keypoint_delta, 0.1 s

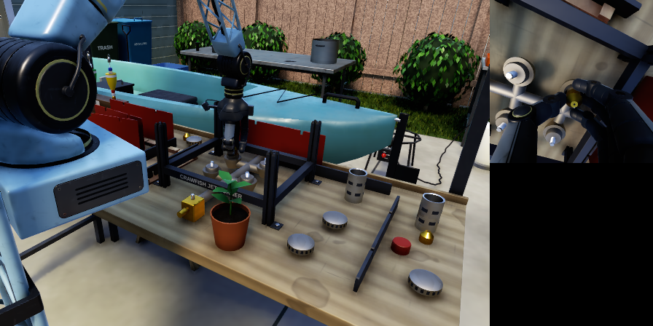R -28 452 1087, -1 100 1, 20 -1 98, 23, tips 0 -20 174, 30 10 174, 0 27 179, -30 9 174. Base. Camera 544, 1 42 91, 100 -3 0

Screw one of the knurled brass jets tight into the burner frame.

R498499503494500518511501478t500520492i500499500m500476492r500500500 B500500500
